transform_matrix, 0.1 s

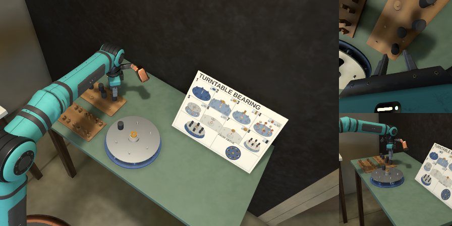R 810 197 879, 0 -1 -100, 58 81 0, 41. Camera 246 -393 1847, 53 26 -81, 60 -79 14
matrix: -0.813 0.582 0.004 0.810 0.582 0.813 -0.006 0.197 -0.007 -0.002 -1.000 0.879; gripper: 0.041

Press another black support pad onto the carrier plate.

matrix: -0.813 0.583 0.004 0.810 0.583 0.813 -0.006 0.197 -0.006 -0.002 -1.000 0.879
